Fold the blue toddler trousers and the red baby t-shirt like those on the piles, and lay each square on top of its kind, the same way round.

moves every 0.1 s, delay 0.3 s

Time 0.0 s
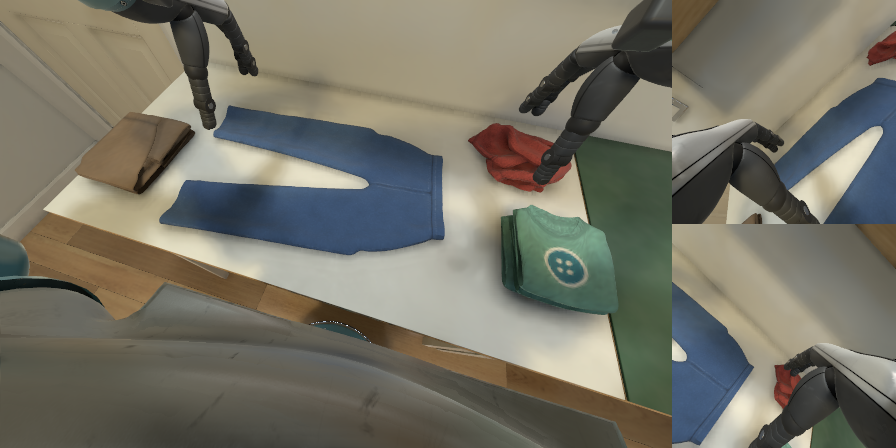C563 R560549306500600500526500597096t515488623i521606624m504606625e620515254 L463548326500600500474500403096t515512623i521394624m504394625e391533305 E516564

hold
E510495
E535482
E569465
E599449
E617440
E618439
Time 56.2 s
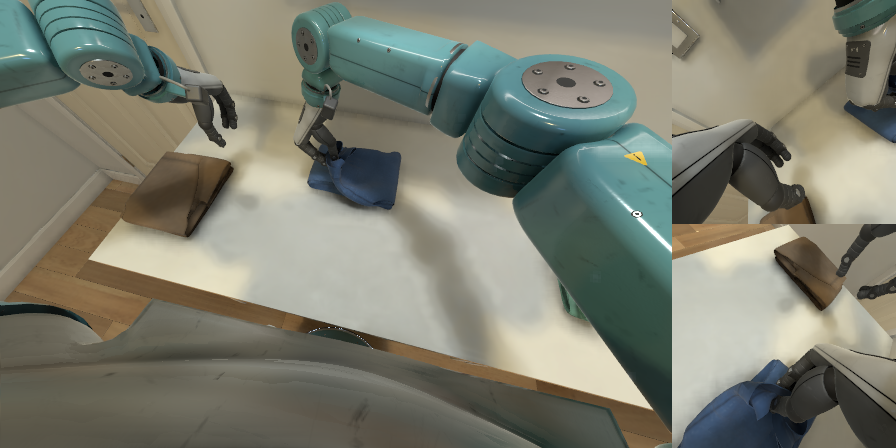C561 R496594342549587490415550518000t514535625i521550625m504549625e542535294 L443577345500600500489500401037t515479624i521428625m504427625e376530285 E512562

R495501501501500504500t501482500i500523500
R494501501501500504500t501479501i500521499m500517500
R494501501501500504500t500490500i500511499
R494502502501500505500i500503500m500505500
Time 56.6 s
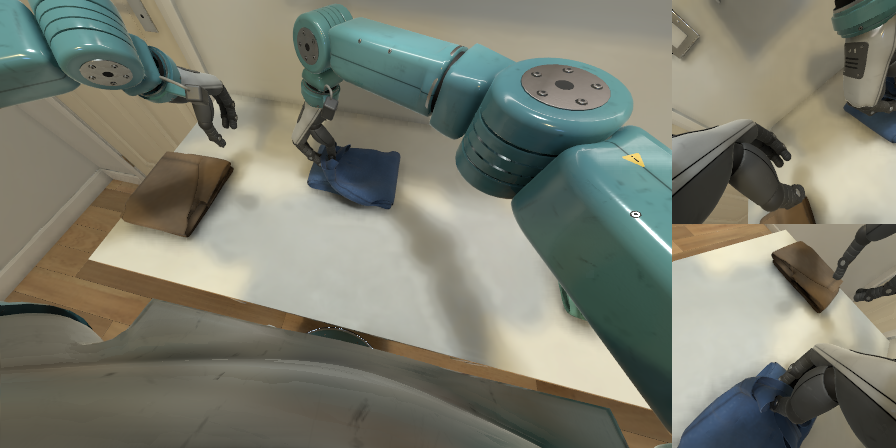C561 R494594342546588490414547518007t515536624i521556626m504559625e543536294 L443577345500600500489500401037t515479624i521428625m504427625e376530285 E512562

R494502502501500505500t500501500m500501500
R494502501501500505500
R494501501501500505500
R495501501501500504500
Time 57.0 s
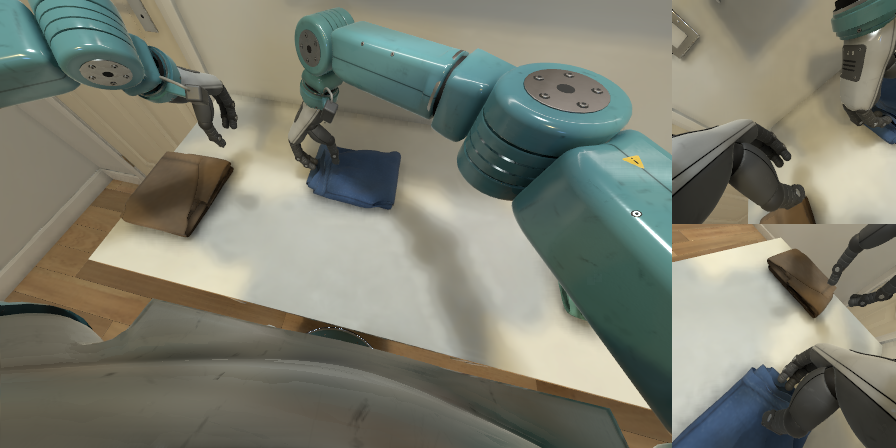C561 R491595343540591492411541518043t515518624i521576625m504576625e544537295 L443577345500600500489500401037t515479624i521428625m504427625e376530285 E512562

R495502501501500504500
R495502501501500504500
R496501501501500503500
R497501501501500502500
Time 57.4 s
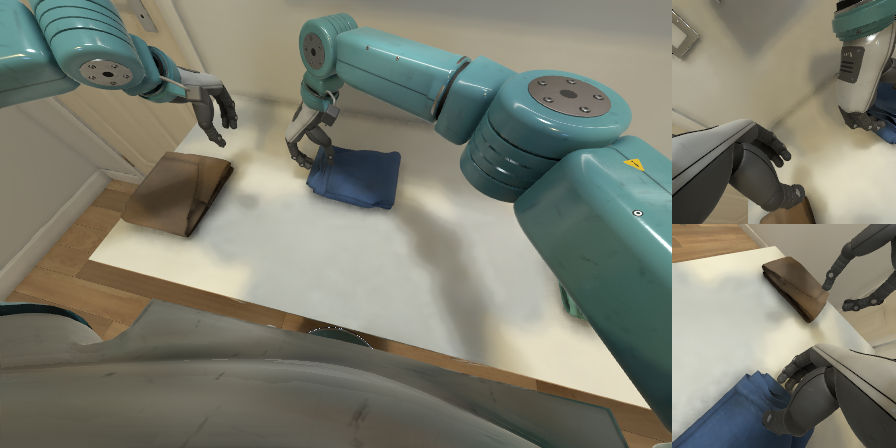C561 R489596343534594493408535519042t515519624i521575626m504576625e545538295 L443577345500600500489500401037t515479624i521428625m504427625e376530285 E512562

hold
R500500500500500501500
hold
R500500500
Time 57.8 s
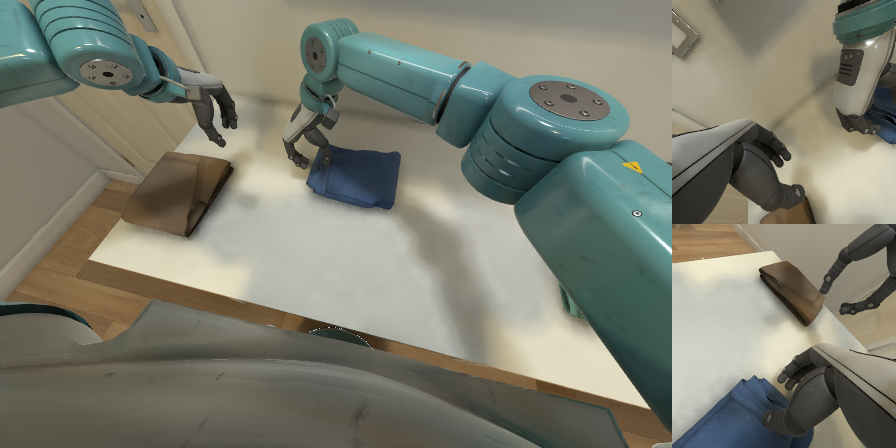C561 R487596343530595494407530519042t515519624i521575626m504576625e546539295 L443577345500600500489500401037t515479624i521428625m504427625e376530285 E512562

R500499500 Lt500503500i500496500m500497500
R502490499501501503500 Lt500509500i500491500m500491500
R505480498501502507500 Lt500514500i500486500m500486500
R509477497502502508500 Lt500513500i500487500m500487500
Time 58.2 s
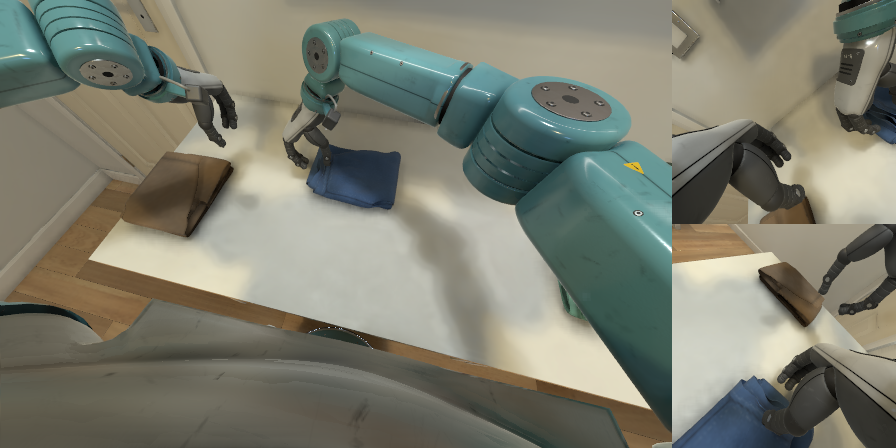C561 R487596344529596494406529519042t515519624i521575626m504576625e547539295 L443577345500600500489500401037t515479624i521428625m504427625e376530285 E512562

R510479497502502507500e530490501
R511483497501503506500
R514487496501505506500
R519489496501507505500 L501500501499497500500
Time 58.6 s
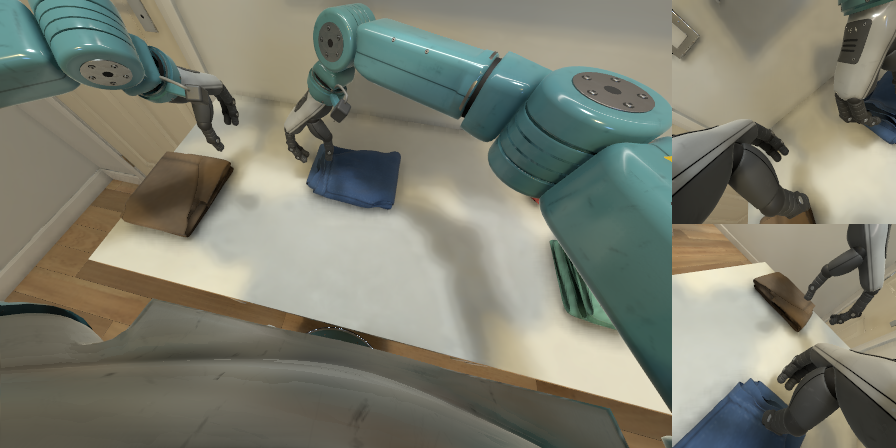C561 R488590343521598495405522522042t515519624i521575626m504576625e555537296 L443577345500600500489500401063t515492624i521414625m504414625e376530285 E512562

R523489495501508505500 L502500502498493500500
R527489493501509505500 L502500503498492501500
R532489492502511505500 L502500503498491501500
R538490491502514504500e546493484 L503500503497491500500e509494511
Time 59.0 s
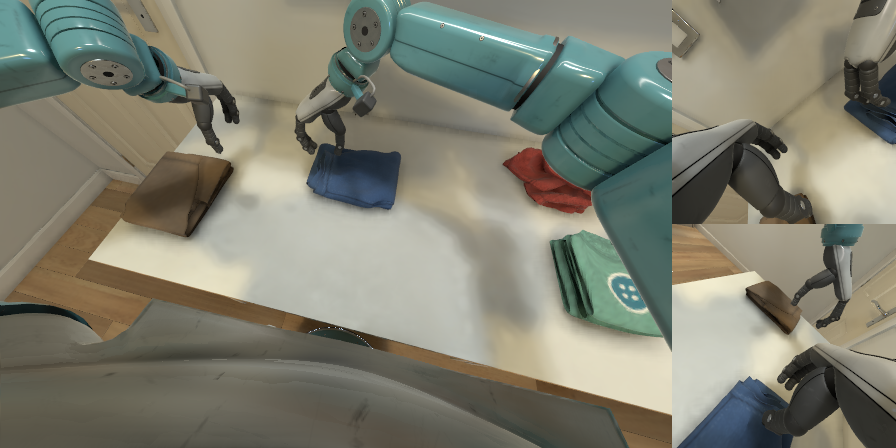C561 R494584341513599497405513529042t515519624i521575626m504575625e568535295 L443577345500600499491499400070t515495624i521411625m504411625e377530285 E512562

R542491490501515504500e546492480 L504501503497491500500
R545492489501516503500e546493476 L504501503497490500500
R547493489502517503500e544495473 L505501503496489500500
R547494489501517502500e542495470 L506501503496488499500
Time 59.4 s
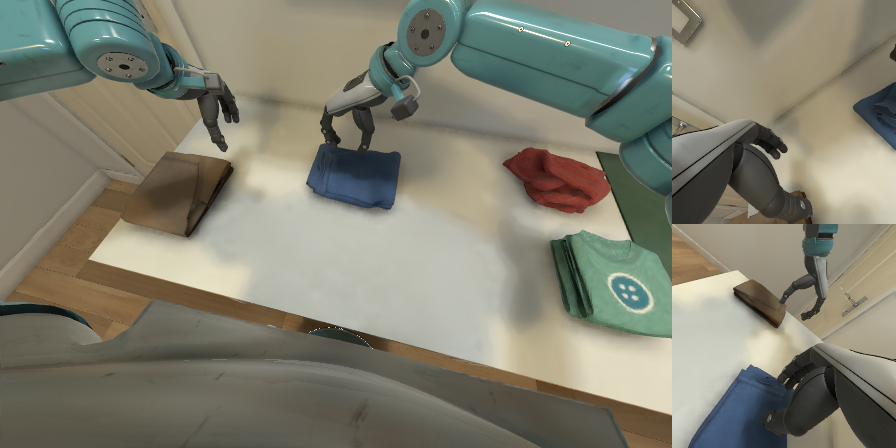C561 R507579338505600498411506544042t515519624i521575626m504575625e586533291 L444577346500600495503495400070t515495624i521411625m504411625e380528289 E512562

R546494489501517501500 L506500503496488499500
R544496489500517500500 L506501502496487499500
R543496489500516500500 L507501503496486499500
R542496489500516500500 L509502503495486498500
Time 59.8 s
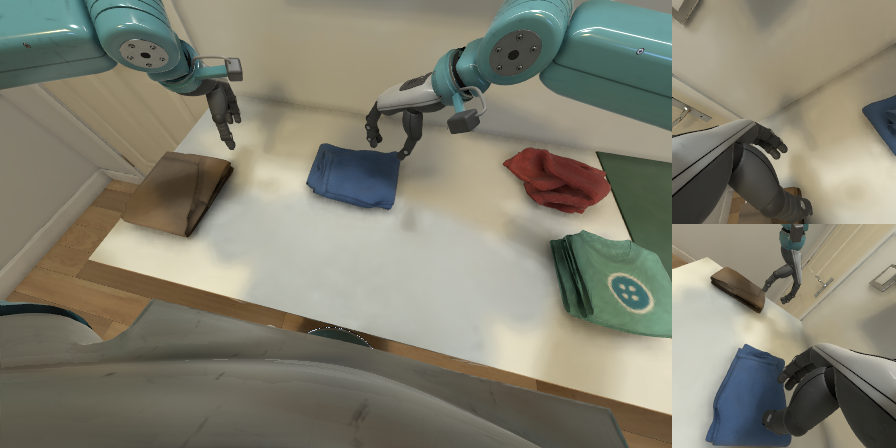C561 R526576334500600500424500565042t515519624i521575626m504575625e605530279 L447578347502600490519490402070t515495624i521411625m504411625e384527295 E512562

R541497490499515500500 L509502503495486498500
R540498490499515499500 L509502502495485498500
R538498490500514499500e517495471 L510502501495484497500
R536498490500513500500e515497472 L512502501495484497500
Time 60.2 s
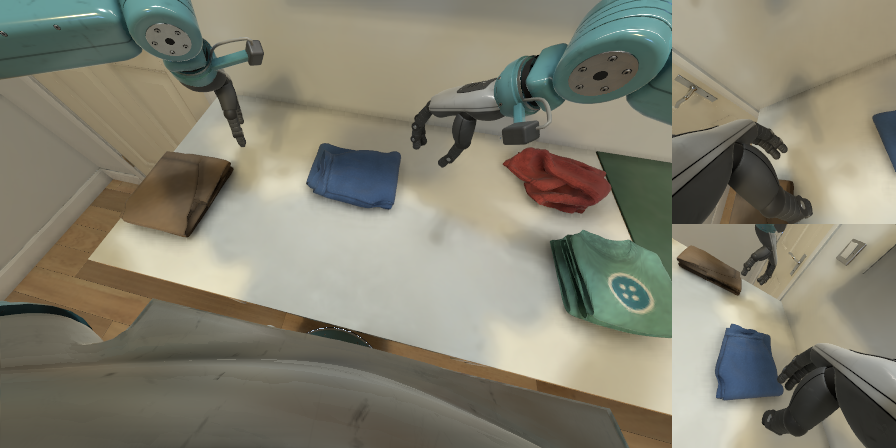C561 R545574329500600501442499581042t515519624i521575626m504575625e618530266 L450578348507599485538483409070t515495624i521411625m504411625e390526300 E512562

R535498491499513500500e513500474 L513502501495484497500e515497510
R533499492499513499500 L514503501495484496500e515499510
R530498492500512499500 L515503500496485496500e515498509
R528499492500511500500 L516505499496485496500e513501508
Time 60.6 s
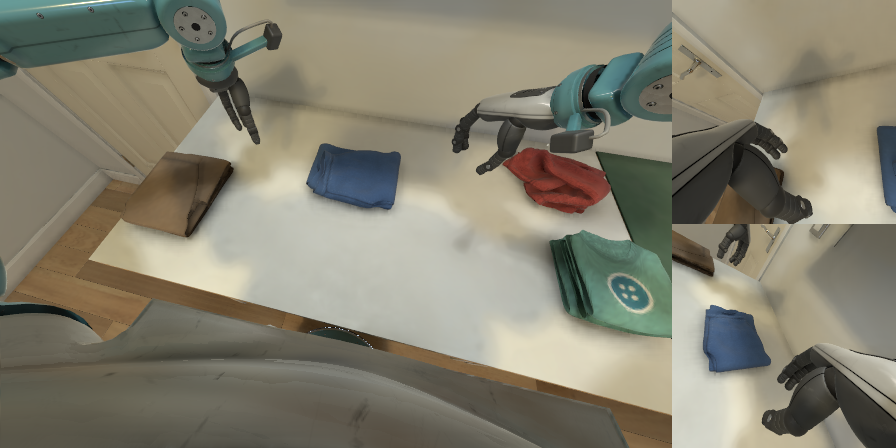C561 R561573325500600500460500592042t515519624i521575626m504575625e626529254 L455579349515597480556475421070t515495624i521411625m504411625e396526305 E512562

R527499493500510500500 L517504499496485495500
R525500493500509500500 L517505498496486495500
R524499494500509500500 L517505498497487495500
R523500494500509500500 L517505498497487495500
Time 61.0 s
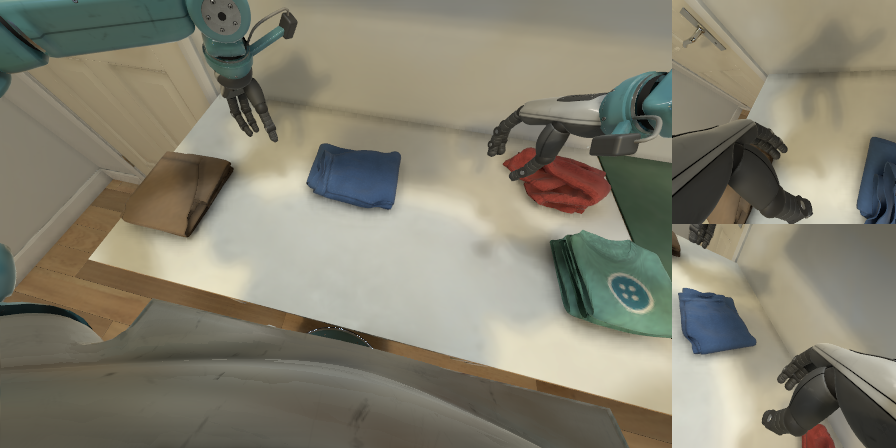C561 R575573322500600500477500597042t515519624i521575626m504575625e630530244 L461580349525594478571466438070t515495624i521411625m504411625e402525309 E512562

R521500494500508500500 L516505498497488495500
R512500497 L516506498498489495500
R504500499 L515506498498490495500
L515506498498490495500
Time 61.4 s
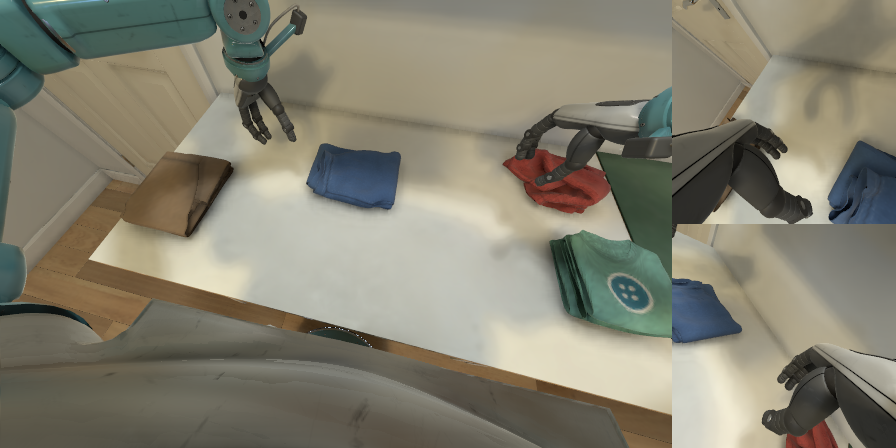C561 R584572319500600500489500599042t515519624i521575626m504575625e632531237 L468582348535591479578459453070t515495624i521411625m504411625e407527312 E512562

L515507498498491495500
L515509497498492495500
L515512497499492496500
L516513497499492496500
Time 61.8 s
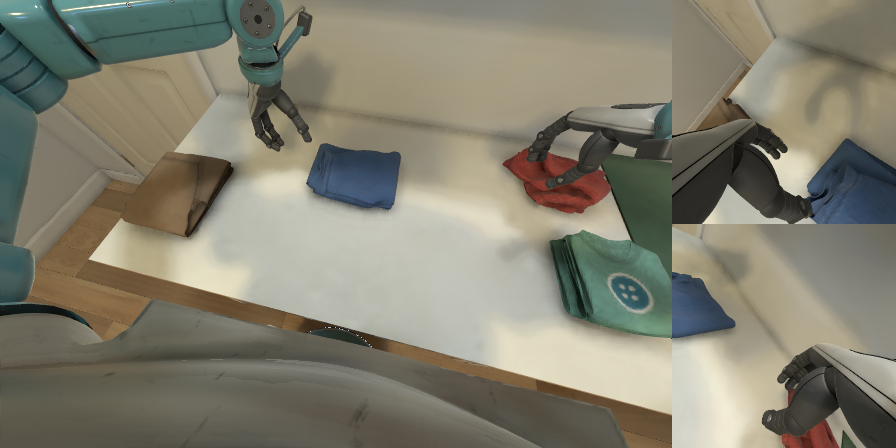C561 R588573318500600500494500600042t515519624i521575626m504575625e632531234 L476585348546587483582451470070t515495624i521411625m504411625e411529314 E512562

L515512497499493496500
L509508498499496497500
hold
L500501500
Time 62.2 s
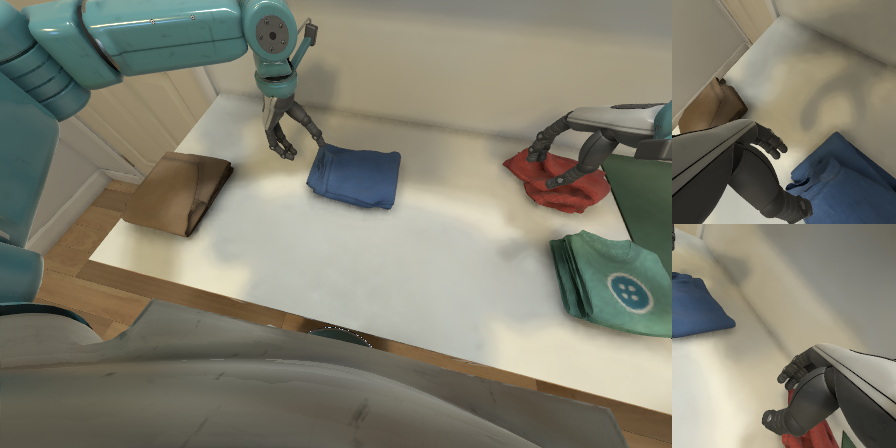C561 R588573318500600500494500600042t515519624i521575626m504575625e632531235 L483589347553584487581445481070t515495624i521411625m504411625e414533315 E512562

hold
L500500500
hold
L501500500501500501500
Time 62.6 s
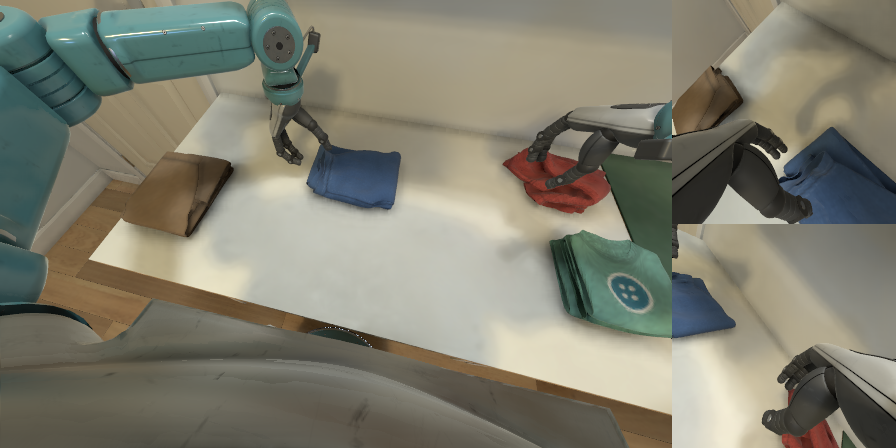C561 R588573318500600500494500600042t515519624i521575626m504575625e632531235 L485591346556582488580443484070t515495624i521411625m504411625e414534316 E512562

L502500501501500503500
L503501501501500505500
L504502501501500507500
L504504502502500507500e516494505
L505506502502500508500
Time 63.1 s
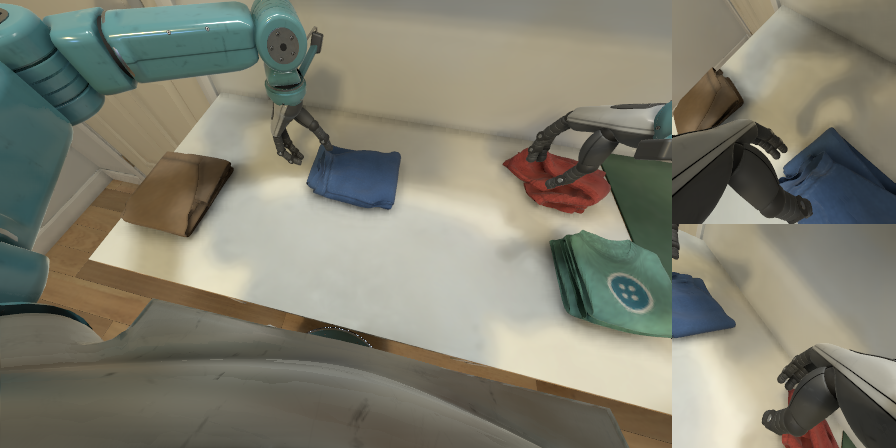C561 R588573318500600500494500600042t515519624i521575626m504575625e632531235 L486591346554584489582445483070t515495624i521411625m504411625e415534316 E512562

L504508501502500509500
L504510501502500510500
L503512501502500510500
L503513500502500509500
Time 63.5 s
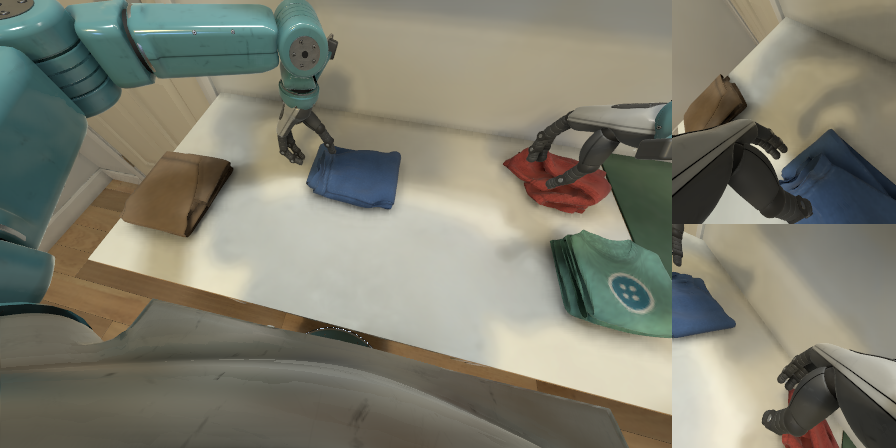C561 R588572318500600500494500600042t515519624i521575626m504575625e632531235 L487594347544589491588455482070t515495624i521411625m504411625e422532318 E512562

L502514500502500508500
L502516499502500507500
L501517500502500507500
L501517500501500506500
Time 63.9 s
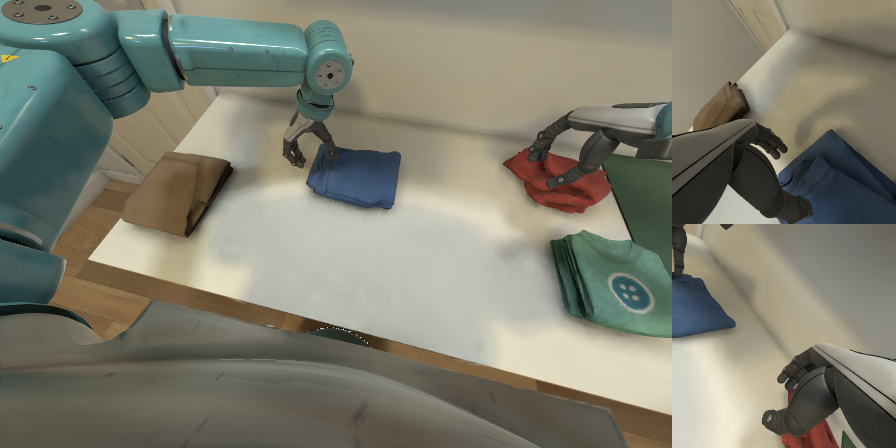C561 R588572318500600500494500600042t515519624i521575626m504575625e632531235 L488599347531595494593468481070t515495624i521411625m504411625e430533319 E512562

L501513500501500504500
hold
hold
hold
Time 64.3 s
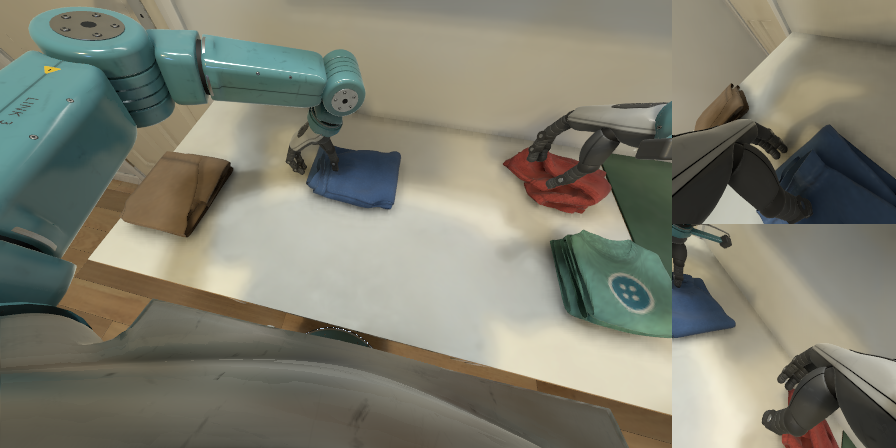C561 R588572318500600500494500600042t515519624i521575626m504575625e632531235 L488606347522597495595477481070t515495624i521411625m504411625e436536320 E512562

L501500500500500499500t500494500i500505500m500505500
L502500500
L503500499499500498500t500494500i500505500m500505500
L503500499499500497500t500495500i500505500m500505500
L502500500t500495500i500505500m500505500
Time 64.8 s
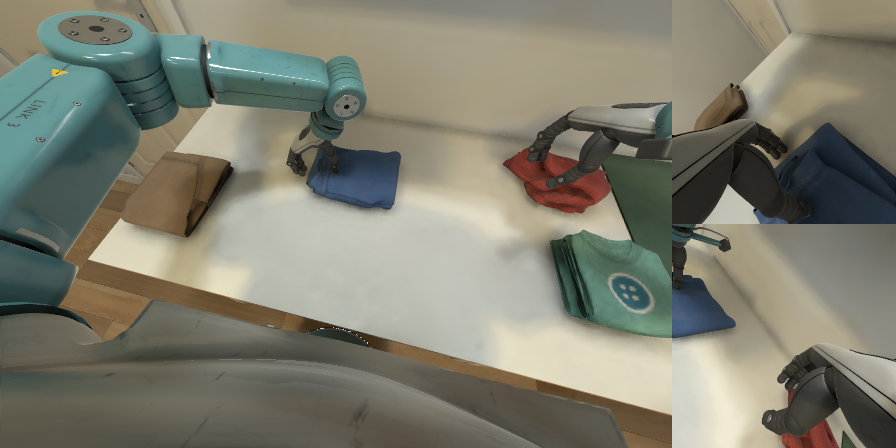C561 R588572318500600500494500600042t515519624i521575626m504575625e632531235 L488607347522597496596478481068t515494624i521412625m504412625e437537320 E512562

L502500500500500498500i500505500m500505500
L503500499499500497500t500496500i500505500m500505500
L503501499499500496500t500496500i500505500m500505500
L503501499499500496500t500496500i500505500m500505500
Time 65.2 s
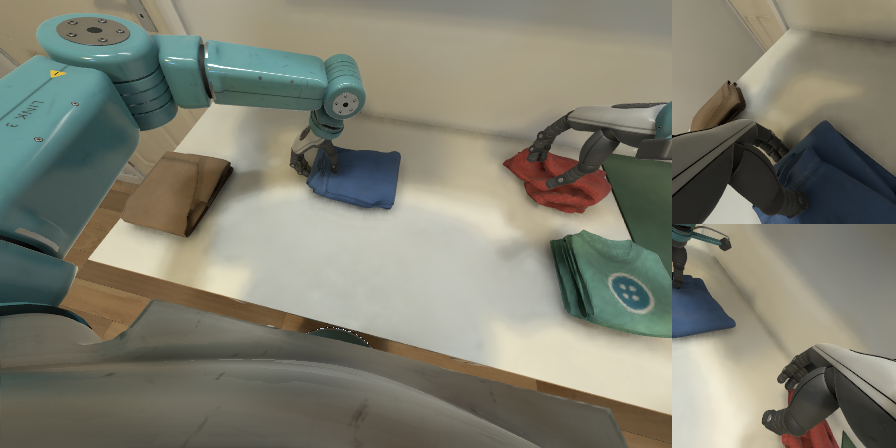C561 R588572318500600500494500600042t515519624i521575626m504575625e632531235 L489607347525597495595475481054t516488624i521419625m504418625e436537320 E512562

L503500499499500496500t500496500i500505500m500505500
L503500499499500496500t500496500i500505500m500505500
L503501499499500496500t500496500i500505500m500505500
L502501500499500495500t500496500i500505500m500505500
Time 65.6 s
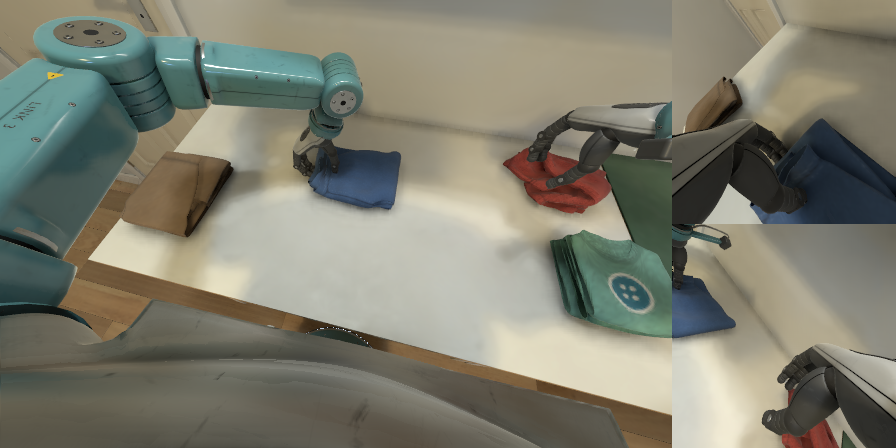C561 R588572318500600500494500600042t515519624i521575626m504575625e632531235 L491607347530595494593470481044t516483624i521424625m504424625e435538320 E512562

L502500500499500494500t500496500i500505500m500505500
L502500500499500493500t500496500i500505500m500505500
L502501499499500493500t500495500i500506500m500505500
L503501499498500491500t500495500i500506500m500505500e489501498
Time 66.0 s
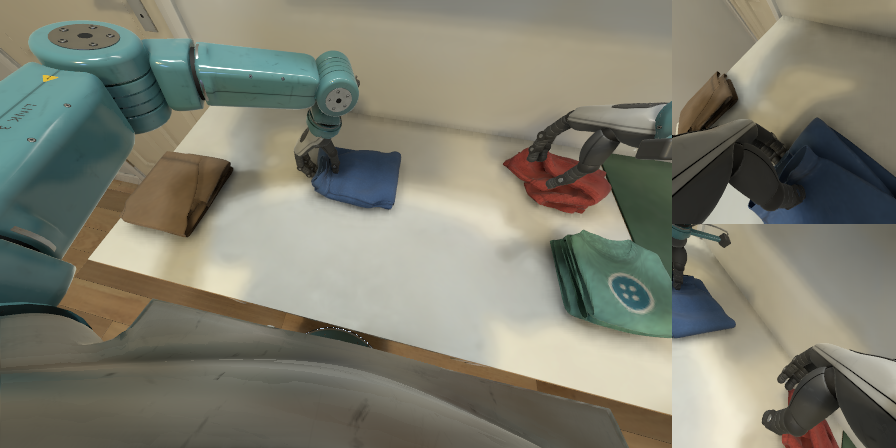C561 R588572318500600500494500600042t515519624i521575626m504575625e632531235 L492607346535593493591464482034t516479624i521430625m504430625e433539320 E512562

L502501500497500490500t500495500i500506500m500505500
L502502500497500488500t499494500i500507500m500505500
L501503499497500487500t500494500i500507500m500506500
L502501500498500489500t500493499i500508499m500506499
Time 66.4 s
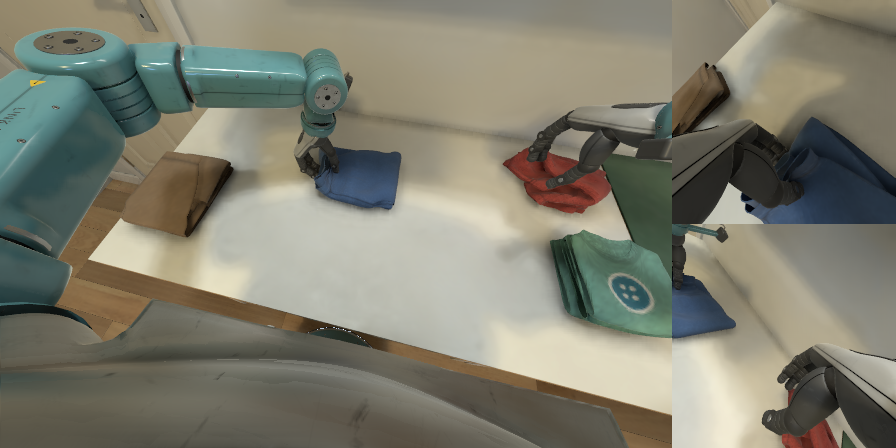C561 R588572318500600500494500600042t515519624i521575626m504575625e632531235 L493607346546589491587454482025t516475625i521436626m504435625e428540319 E512562

L502500500499500492500t500497499i500509499m500506499
L503499499i500509499m500506499
L502499499499500498500t500497499i500503499m500506499
Li500502498m500507499
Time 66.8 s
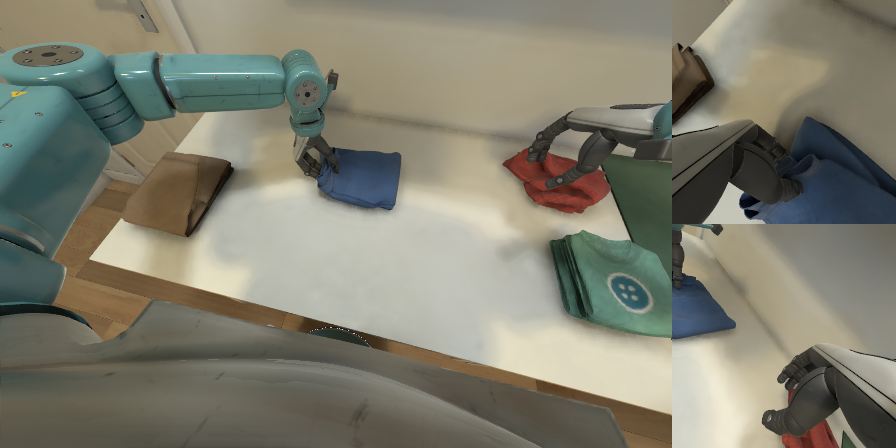C561 R588573318500600500494500600042t515519624i521575626m504575625e633531235 L495607346560579488578439485017t515473625i521442626m504440626e421543317 E512562

L501500500500500500500m500506499
Lm500507499
Lm500507499
Lt500494499m500502498
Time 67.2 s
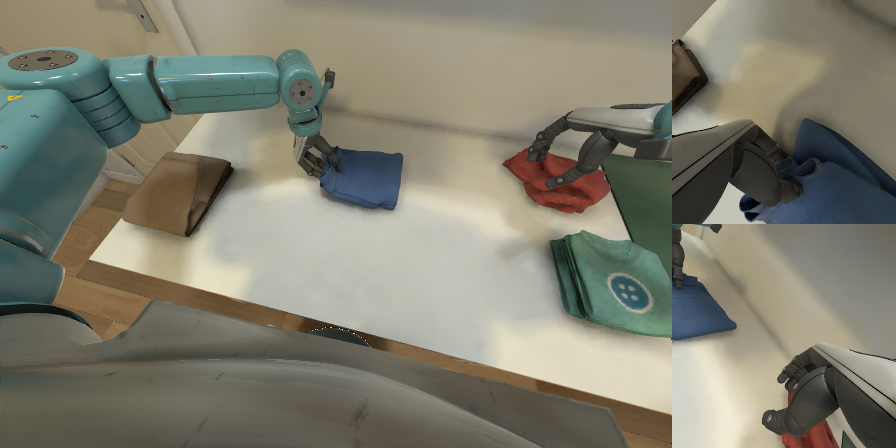C561 R588573318500600500494500600042t515519624i521575626m504575625e632531235 L496607346563576487575435485015t515475625i521445627m504445626e420543317 E512562

Lt501480495i499511496m500506496
Lt502468490i498518493m501510494
Lt504463485i498522489m501514493
Lt504464485
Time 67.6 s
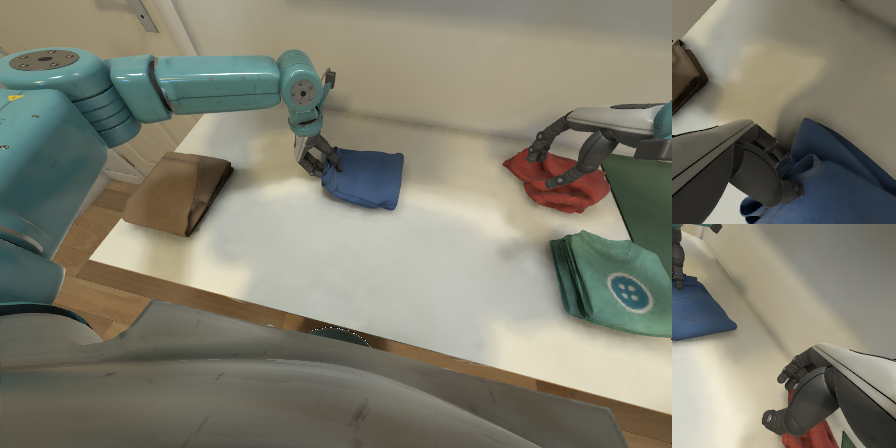C561 R588573318500600500494500600042t515519624i521575626m504575625e632531235 L496607346563577487575436485015t515476625i522444626m504448627e420543317 E512562

Lt504464485i499522490
Li499522490m503514493
Lt504463484i499523489m503515493
Lt504462484i498524489m504515493
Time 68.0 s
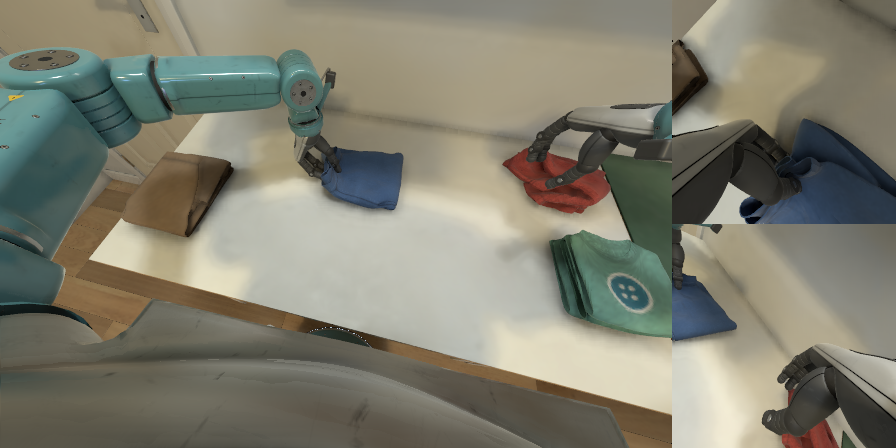C561 R588573318500600500494500600042t515519624i521575626m504575625e632531235 L496607346563577487575436485009t515472625i520447625m502448626e420543317 E512562

Lm502516492
hold
Lt505460483i497524488m502516491
hold
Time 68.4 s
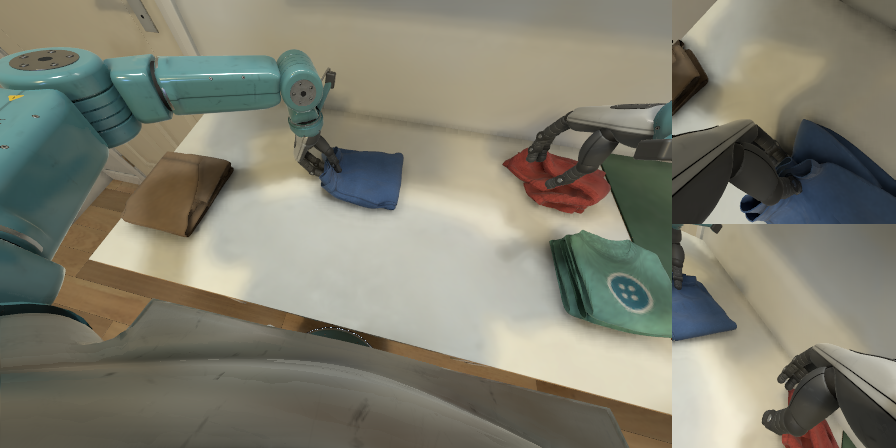C561 R588573318500600500494500600042t515519624i521575626m504575625e632531235 L496607346563577487575436485009t515472625i521449626m504448627e420543317 E512562

hold
L501497500m502516491
L501493500500500501500
L502490499500500502500t505459483
L502488499
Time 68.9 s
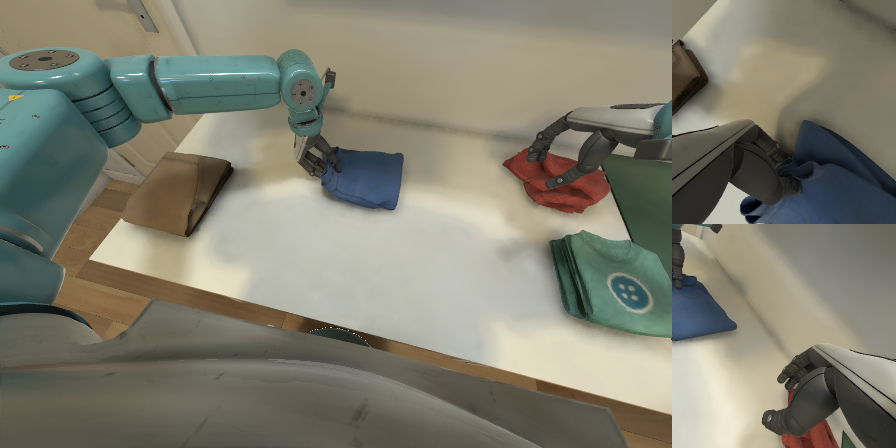C561 R588573318500600500494500600042t515519624i521575626m504575625e632531235 L496606346563577487575436485008t515473625i522450626m503449627e420543317 E512562

L501487499501500502500
L501486498501500502500
L501484498500500503500
L501482498500500503500i497524488
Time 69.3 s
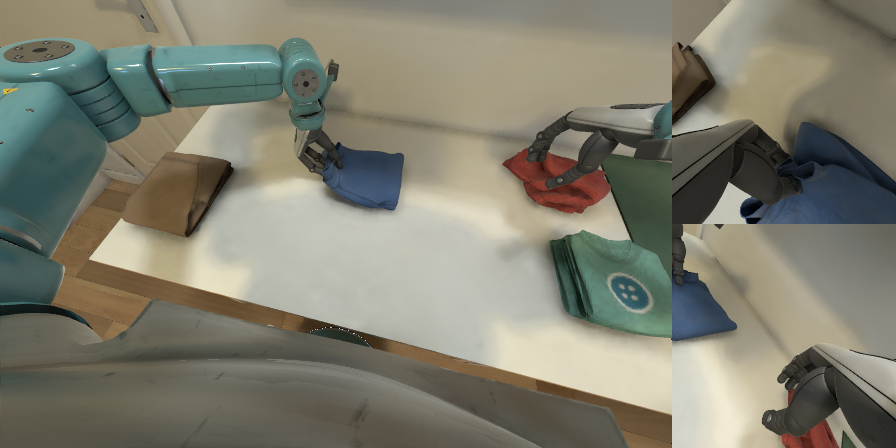C561 R588573318500600500494500600042t515519624i521575626m504575625e632531235 L496602346561578488577438485008t515473625i522450626m503449627e421541317 E512562

L500482498501501503500
L499482497501501503500e503486501
L499483496500501503500t505458483
L498483495500502503500
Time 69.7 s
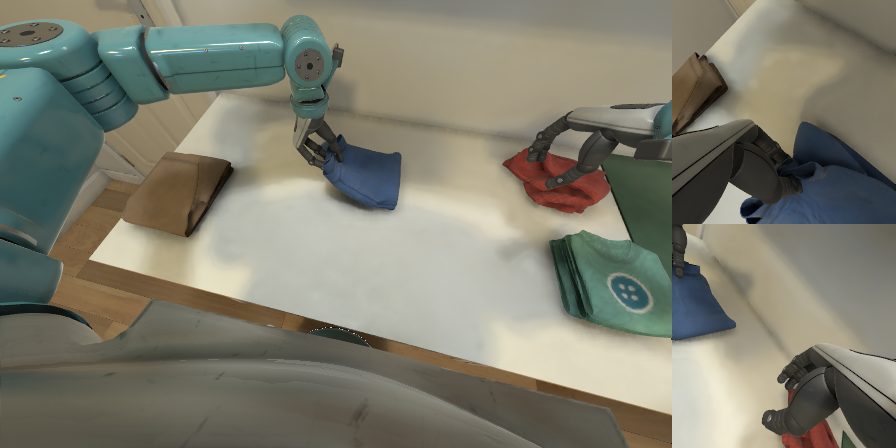C561 R588573318500600500494500600042t515519624i521575626m504575625e632531235 L496596345558581488579441484008t515473625i521449626m502449627e423538318 E512562

R500500500 L497484496501502503500
L496485496501502503500t505458482
L496487495500502503500i497525487
L496489495500503503500
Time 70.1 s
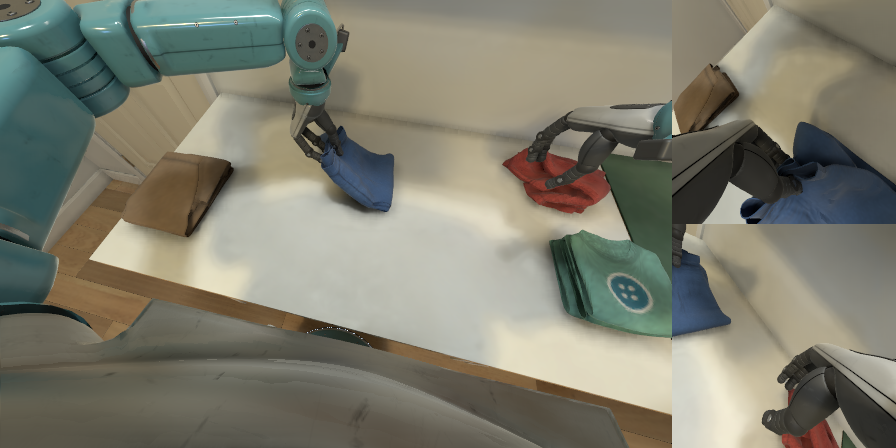C561 R588573318500600500494500600042t515519624i521575626m504575625e632531235 L496588343554584488581445482008t515472626i521449626m502449627e424533318 E512562

L496490496
L497491497501502502500
L498494498
hold
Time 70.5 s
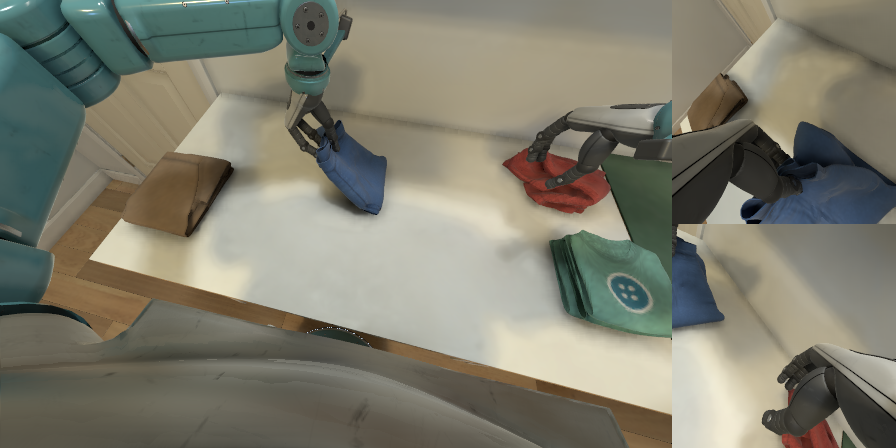C561 R588573318500600500494500600042t515519624i521575626m504575625e632531235 L494583341550586487583449478008t515472626i521450626m502449627e424529318 E512562

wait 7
L500499500
L499498499500501500500
L495495495500502501500
L491492491501504502500
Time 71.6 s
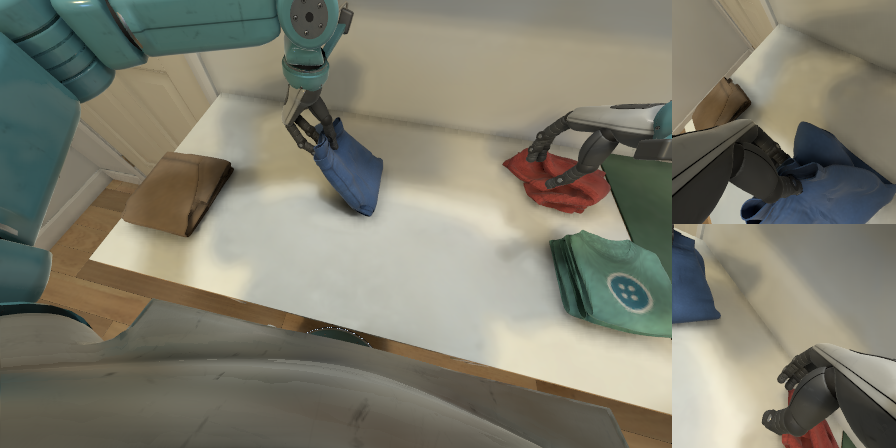C561 R588573318500600500494500600042t515519624i521575626m504575625e632531235 L493582340548587487584450477008t515472626i521450626m502449627e423528318 E512562

L489491489501505503500
L489491489501505503500
L490491490500505503500
L489491489500505503500
